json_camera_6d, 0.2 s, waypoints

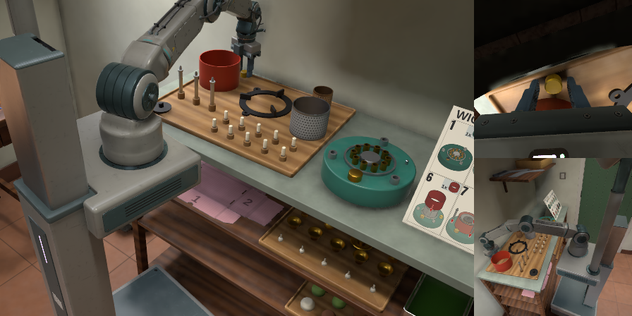R 28 -319 1727, -4 81 59, 65 47 -60, 44. Base. Camera 786, 4 -81 -59
{"arm": {"position": [0.028, -0.319, 1.727], "rotation": [0.762, -0.358, 0.539, 0.646, 0.472, -0.599], "gripper": 0.044}, "base": [0.000, 0.000, 0.000]}

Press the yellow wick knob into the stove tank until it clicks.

{"arm": {"position": [0.029, -0.319, 1.727], "rotation": [0.768, -0.362, 0.528, 0.639, 0.478, -0.602], "gripper": 0.044}, "base": [0.000, 0.000, 0.000]}
